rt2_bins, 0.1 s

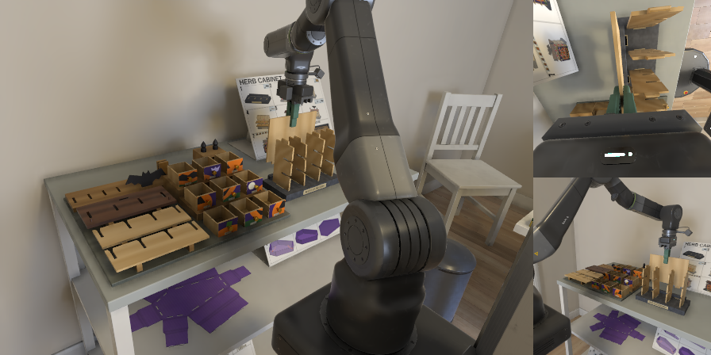R 615 -305 196, 0 0 -100, -100 1 0, 4. Base. Camera -162 448 547, 68 -58 -45, -62 -78 7

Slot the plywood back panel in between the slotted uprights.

0 125 126 123 128 128 128 255 128 128 128
